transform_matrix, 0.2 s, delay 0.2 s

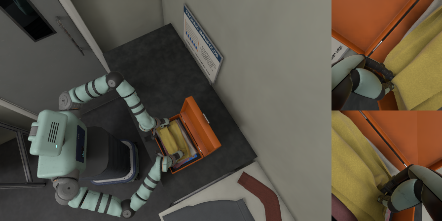R 628 -99 70, 2 1 -100, 92 40 2, 0, tips 13 35 102, 17 46 105, 3 45 104. L 572 96 69, 0 0 -100, -93 -36 0, 0, tips 12 -40 101, 22 -46 104, 2 -47 104. Base. Camera 627 -246 1319, -3 33 -94, 99 -10 -7
right matrix: -0.396 0.918 0.018 0.628 0.918 0.396 0.008 -0.099 0.000 0.020 -1.000 0.070; gripper: 0.000; thumb: 0.013 0.035 0.102; index: 0.017 0.046 0.105; middle: 0.003 0.045 0.104
left matrix: 0.364 -0.931 0.000 0.572 -0.931 -0.364 0.001 0.096 -0.001 0.000 -1.000 0.069; gripper: 0.000; thumb: 0.012 -0.040 0.101; index: 0.022 -0.046 0.104; middle: 0.002 -0.047 0.104
base: 0.000 0.000 0.000

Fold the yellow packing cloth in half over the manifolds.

right matrix: -0.396 0.918 0.018 0.628 0.918 0.396 0.008 -0.099 0.000 0.020 -1.000 0.069; thumb: 0.017 0.058 0.090; index: 0.017 0.027 0.096; middle: 0.004 0.038 0.100
left matrix: 0.364 -0.931 -0.001 0.572 -0.931 -0.364 0.001 0.095 -0.001 0.001 -1.000 0.068; thumb: 0.016 -0.059 0.090; index: 0.016 -0.031 0.097; middle: 0.004 -0.039 0.100
